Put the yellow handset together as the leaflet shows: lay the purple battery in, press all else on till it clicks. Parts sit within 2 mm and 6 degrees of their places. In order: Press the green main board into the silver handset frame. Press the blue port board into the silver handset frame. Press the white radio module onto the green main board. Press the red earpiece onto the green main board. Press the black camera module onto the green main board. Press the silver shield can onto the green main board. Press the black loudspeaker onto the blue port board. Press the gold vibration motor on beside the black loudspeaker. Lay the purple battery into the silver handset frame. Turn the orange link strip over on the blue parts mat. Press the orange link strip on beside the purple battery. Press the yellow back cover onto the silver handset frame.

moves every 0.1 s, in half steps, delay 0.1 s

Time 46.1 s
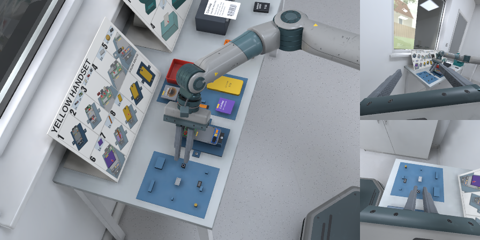C561 R471840395482581444405500532018e557791476 L499779274449507586582473551128e582844225

R501518492
hold
R502504501502500501500
hold
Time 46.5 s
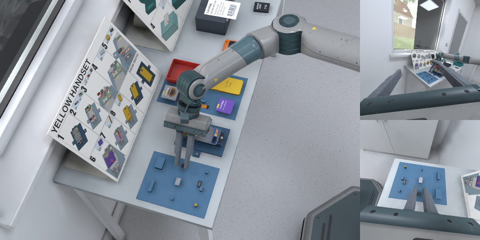C561 R471842394481581444405500532018e557793475 L499779274449507586582473551128e582844225

hold
hold
R504502501
R504508501
R504514501
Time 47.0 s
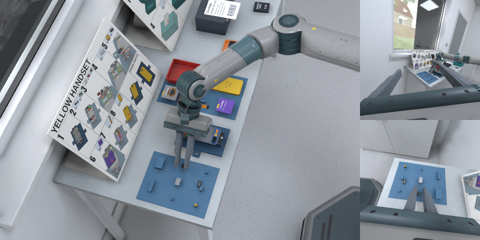C561 R471843394481581444405500532018e557793475 L499779274449507586582473551128e582844225

R502514501
R502512501
R502508501
hold
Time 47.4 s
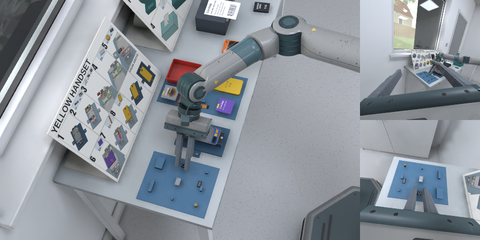C561 R471845394481581444405500532018e557794475 L499779274449507586582473551128e582844225

hold
hold
R504500501
hold
hold
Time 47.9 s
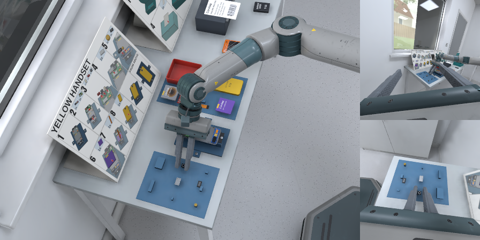C561 R471846394481581444405500532018e557794475 L499779274449507586582473551128e582844225

hold
R502498501500500500493
hold
hold
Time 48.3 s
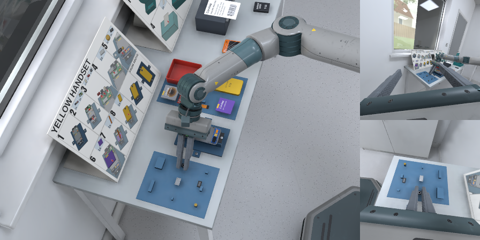C561 R471846394481581444405500532012e557794475 L499779274449507586582473551128e582844225

R502496501499500502497
hold
hold
R503498503498500499495
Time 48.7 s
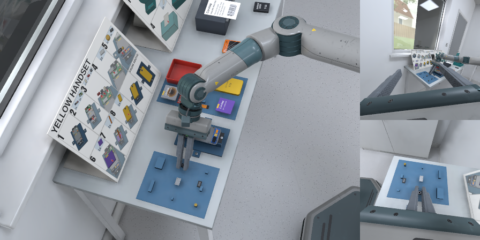C561 R471846394481581444405500532011e557794475 L499779274449507586582473551128e582844225

R501494503
R503488503
R504472508
R506456519
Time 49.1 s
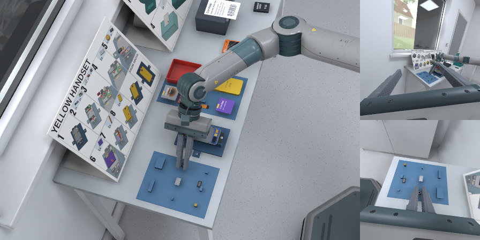C561 R471844394481581444405500532010e557794475 L499779274449507586582473551128e582844225

R507448543
R513450569
R516460594
R518472607500500500500
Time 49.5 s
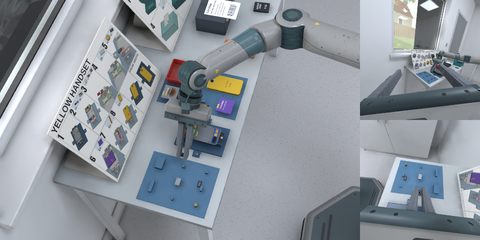C561 R473836403481580444405500532010e561790481 L499779274449507586582473551128e582844225

R518486605
R516498594
R515508570
R510512548
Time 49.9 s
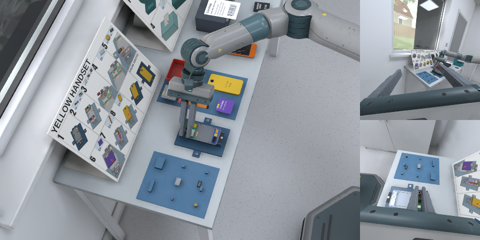C561 R475835418481580444405500532010e566789487 L500779274449507586582473551128e582844225

R506512530
R503510516
hold
R503502503
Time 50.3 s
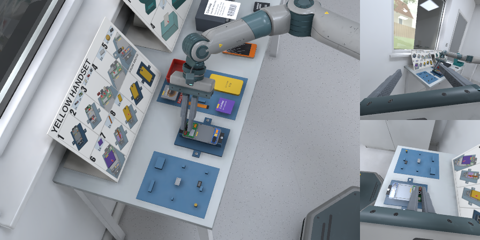C561 R475837423481581444405500532010e568790489 L499779274449507586582473551128e582844225

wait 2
R504500501
R504502501
R502504501
R502506501
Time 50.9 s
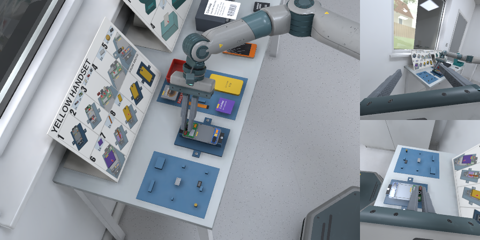C561 R476838423481581444405500532010e568791489 L499779274449507586582473551128e582844225

R502508501
R502508501
R504510501
R504512501
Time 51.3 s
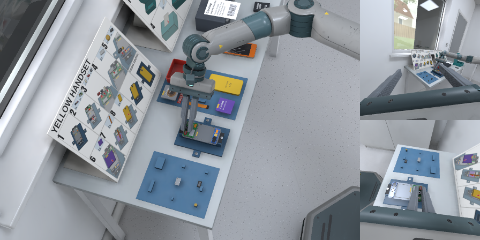C561 R475839423481581444405500532010e568792489 L500779274449507586582473551128e582844225

R504516501
R504518501
R504522501
R504524501
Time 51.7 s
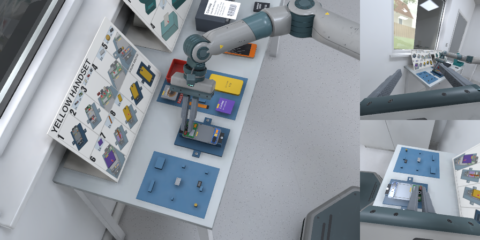C561 R476839423480580443405500532010e569792489 L500779274449507586582473551128e582844225

hold
hold
R502518501
R502510501
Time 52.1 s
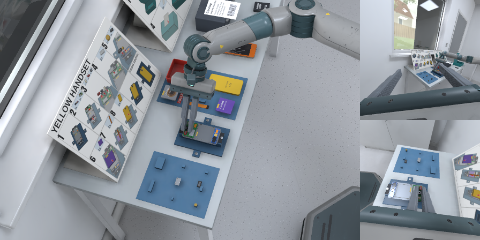C561 R476839423480580443405500532011e569792489 L500779274449507586582473551128e582844225

R504504501
R504498501503500499510
R504496501502500501506
hold
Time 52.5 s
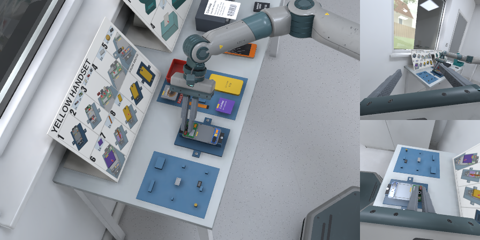C561 R476839423481581444405500532018e568792489 L499779274449507586582473551128e582844225

hold
R502494501
R502490501
R502486501
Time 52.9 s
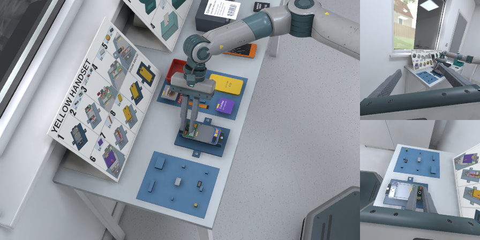C561 R476839423481581444405500532017e569791490 L499779274449507586582473551128e582844224

hold
hold
hold
hold
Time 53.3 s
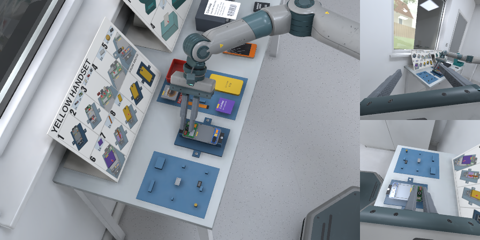C561 R476837423481581444405500532017e568791490 L499779274449507586582473551128e582844225

R499490497500512500514
R497484490500524500500
R494478481500536500500
R494478470500542500500
R489482460500546500500
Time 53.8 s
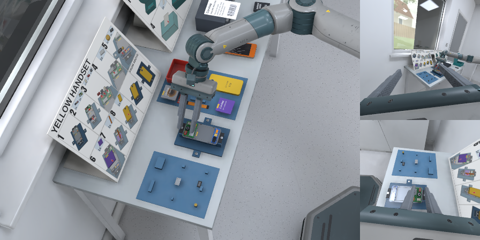C561 R475836421475581447409500542031e570790491 L499779274449507586582473551128e582844225

R488484453500548500500
R489490451499548502500e486480491
R489490449499548502500e480480484
R489492449499548502500e476484478
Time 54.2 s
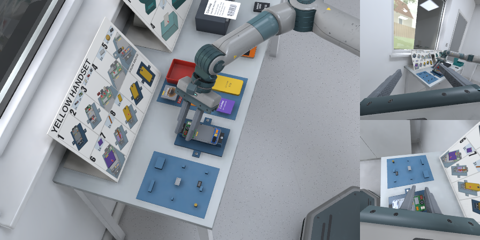C561 R473833414462581455423500564031e569787491 L499779274449507586582473551128e582844225

R490496447497548501500e469490469
R487498448497548501500e462490460
R489500449500548500500e459494455
R489500449500548500500
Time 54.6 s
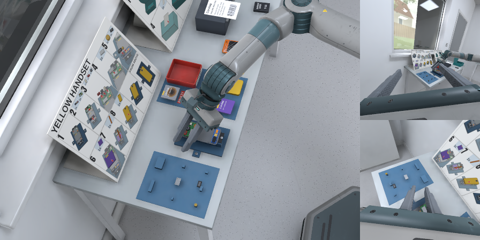C561 R471833405451581467444500583031e565784487 L499779274449507586582473551128e582844224

R489502449500548500500
R489504451499550502500
R489506451499550502500
R490510452499548502500
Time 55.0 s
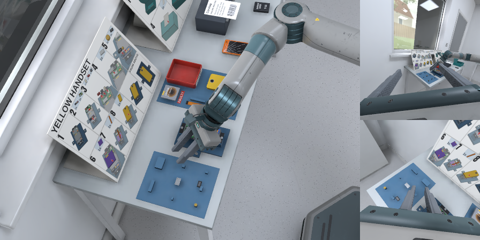C561 R468834397444581481468500595031e557784478 L499779274449507586582473551128e582844224

R490514452499548502500
R492520454499548502500
R493522457499548502500
R496524466502548501500
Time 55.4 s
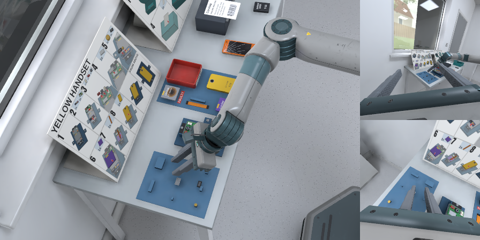C561 R466836389440580497495500600031e549786464 L499779274449507586582473551128e582844224

R498524476502548501500
R500522487502540501500
R502518494499532502500
R503512499499520502500
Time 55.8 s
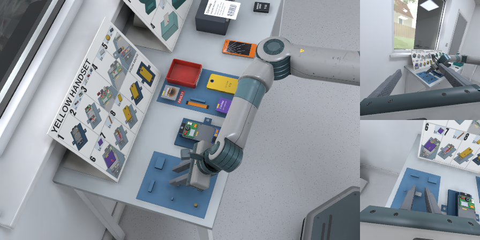C561 R465840384442580513522500598031e544789451 L499779274449507586582473551128e582844224

R502508501499512502500
R502502501500506500500
hold
hold
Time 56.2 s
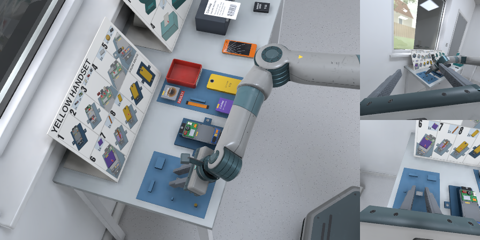C561 R465842384443580519531500595031e543791447 L499779274449507586582473551128e582844224

hold
R501502503e499496497
R500506504
R500512504
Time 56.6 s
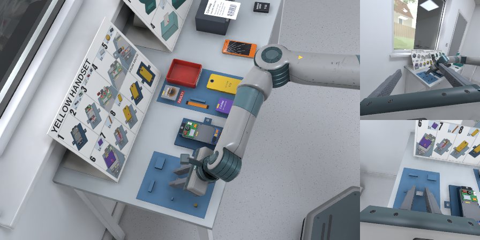C561 R465843384443580519532500595031e543791447 L499779274449507586582473551128e582844224

R503514503
R504512501
R504508501
hold
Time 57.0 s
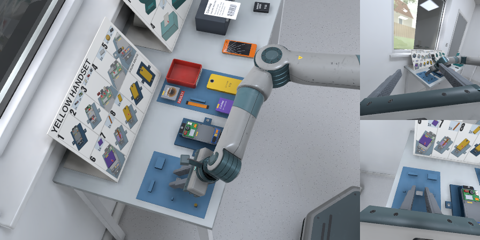C561 R465845384443580519532500595031e543792447 L499779274449507586582473551128e582844224

hold
hold
R502500501
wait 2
R500498500
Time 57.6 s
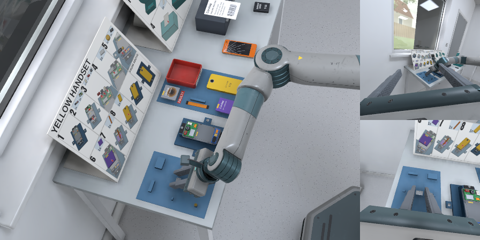C561 R465846384443580519532500595031e543792447 L499779274449507586582473551128e582844224

hold
hold
hold
R504498501500502500493
hold
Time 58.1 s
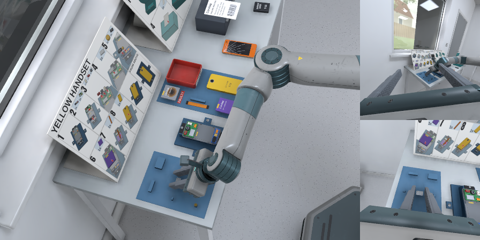C561 R465846384443580519532500595023e543792447 L499779274449507586582473551128e582844224

hold
hold
R501498503499500502495
hold
R501496503500500500490
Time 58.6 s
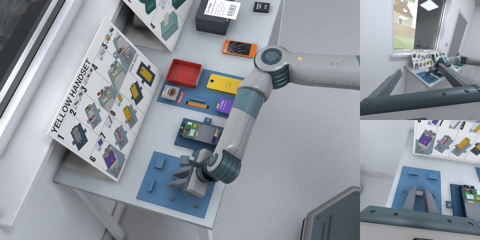C561 R465846384443580519532500595023e543792446 L499779274449507586582473551128e582844224

R502492501500500500490
R504484501500500500490
R505470508
R507456520
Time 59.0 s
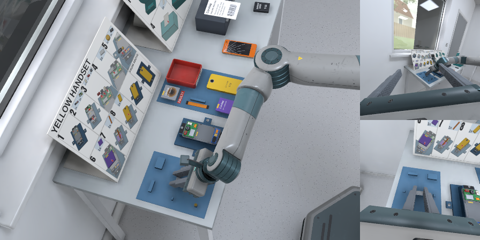C561 R465845384443580519532500595022e543792446 L499779274449507586582473551128e582844224

R515448544
R522448568
R531456593
R536466610
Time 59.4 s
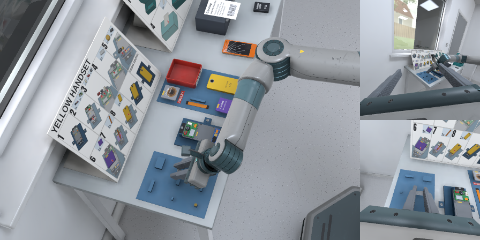C561 R467838389443580519532500595022e544788452 L499779274449507586582473551128e582844225

R539478619
R539490619e556492602
R535502607
R530510590
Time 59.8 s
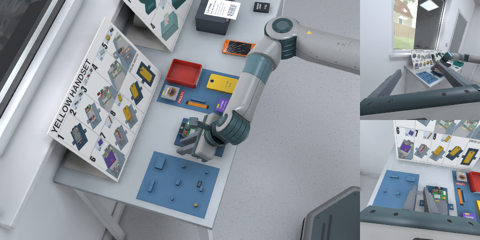C561 R473834410443580519532500595022e554786473 L499779274449507586582473551128e582844225

R524516567
R517516547
R511514528
R507512515
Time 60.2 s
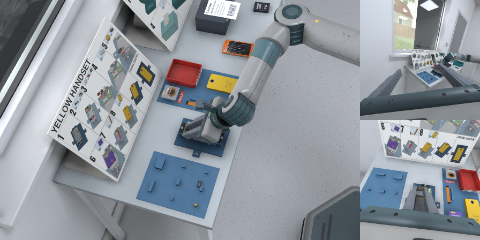C561 R476836420443580519532500595022e559787480 L500779274449507586582473551128e582844225

hold
hold
hold
hold
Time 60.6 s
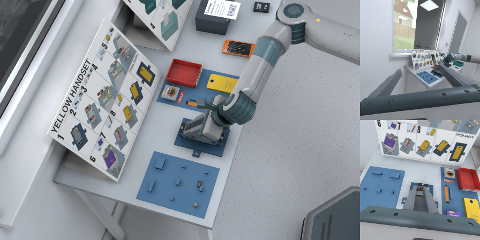C561 R477838422443580519532500595022e560788481 L499779274449507586582473551128e582844225

R501500503500498500500
hold
R501504503
R502506501
R502508501
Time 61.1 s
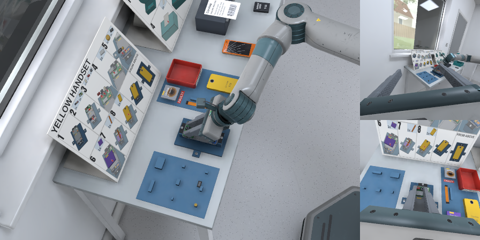C561 R477838422443580519531500595022e561788482 L499779274449507586582473551128e582844225

R502508501
R502510501
R502512501
R502516501
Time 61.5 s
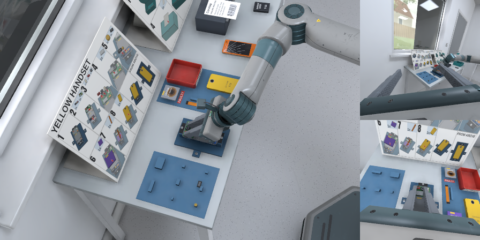C561 R477839422443580519531500595022e561789481 L500779274449507586582473551128e582844225

R502518501
R502522501
R501524503
hold
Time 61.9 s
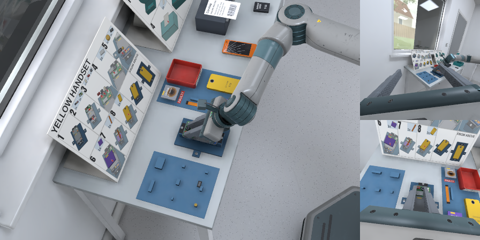C561 R477839422442579519531500595022e561789481 L500779274449507586582473551128e582844225

hold
R501518503
R501510503
R502504501
R502498501501500498510
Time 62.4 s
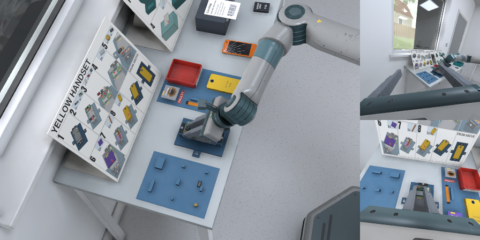C561 R477839422442579519531500595022e561789481 L500779274449507586582473551128e582844225

R502496501501500498506
hold
hold
hold
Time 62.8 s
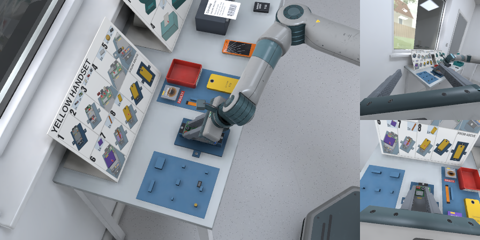C561 R477839422443580519532500595028e561789481 L499779274449507586582473551128e582844224

R502490501
R502486501
hold
hold
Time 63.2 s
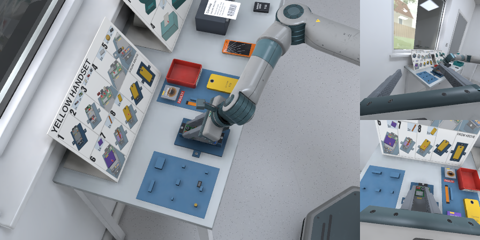C561 R477838422443580519532500595028e560788481 L499779274449507586582473551128e582844224

hold
hold
R505486487499500497500
R506476468498500495500
R510472440496500492500e465478457
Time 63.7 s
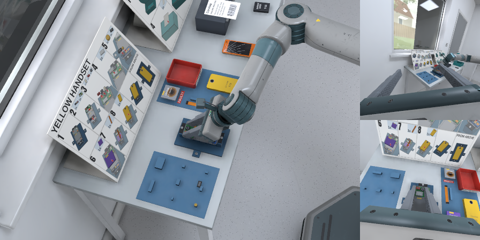C561 R477837421444580519531500595028e559787480 L499779274449507586582473551128e582844224

R513480415497500490500e453478437
R516490395497500490500
R516500384497502490500
R515512380495502490500
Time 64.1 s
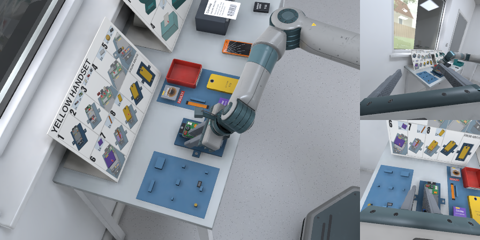C561 R479834407448584518531500595028e551784469 L499779274449507586582473551128e582844224

R516524382495502490500
R515536397495500490500
R514544418497500490500
R510542446496500492500
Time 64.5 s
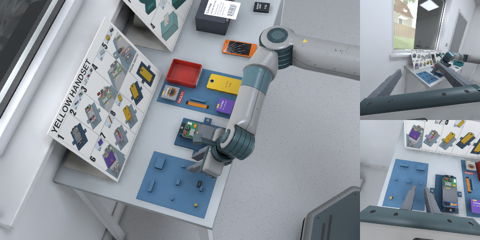C561 R480837390453587516532500595028e546786457 L499779274449507586582473551128e582844224

R507538469496500494500
R505526487497500497500
R502518494
R501508498
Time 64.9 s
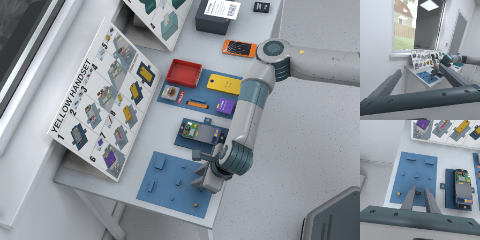C561 R482844383457589515533500595028e544791451 L499779274449507586582473551128e582844224

hold
hold
hold
R502502501
R502508501501498498500
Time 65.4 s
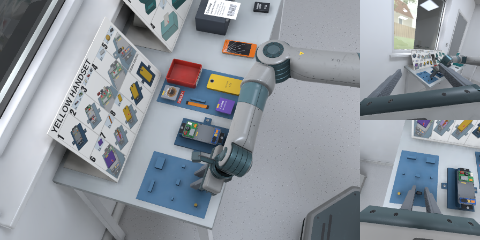C561 R481845382457589515532500595028e544791451 L499779274449507586582473551128e582844224

R502512501
R502514501
R502512501
R504510501
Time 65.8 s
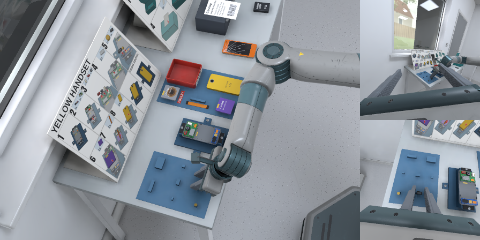C561 R481847382457589515532499595028e544792450 L499779274449507586582473551128e582844224

hold
hold
hold
R502498501
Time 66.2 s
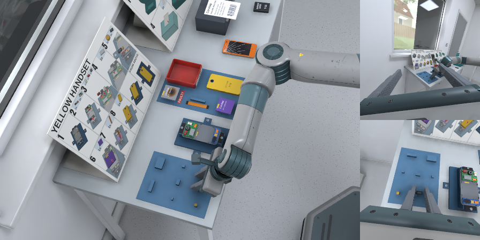C561 R481849382457589515532499595028e544793450 L499779274449507586582473551128e582844224

hold
hold
R502498501497500501491
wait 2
R502498501500500500500
R502498501500500500496
